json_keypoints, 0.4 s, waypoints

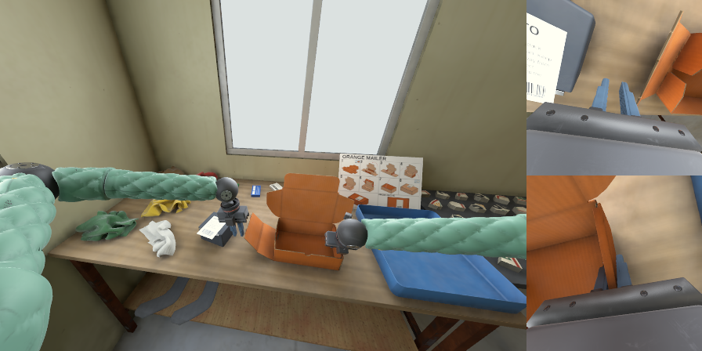R 711 -126 26, 50 5 -86, 10 -100 0, 9. L 624 262 79, 1 -15 -99, 10 -98 15, 20. Base. Camera 150 26 627, 85 23 -48, 26 -96 0
{"right": {"points": [650.5, -132.2, 129.2, 709.5, -111.6, 25.8, 712.4, -140.8, 25.8]}, "left": {"points": [622.6, 280.6, 197.2, 626.0, 242.5, 81.7, 622.1, 282.0, 75.5]}, "base": [0.0, 0.0, 0.000]}

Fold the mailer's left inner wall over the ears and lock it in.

{"right": {"points": [647.5, -132.8, 123.1, 709.5, -112.6, 21.4, 712.3, -140.4, 21.4]}, "left": {"points": [622.7, 276.8, 202.8, 628.2, 219.3, 95.7, 624.5, 257.2, 82.7]}, "base": [-0.1, 0.0, 0.000]}
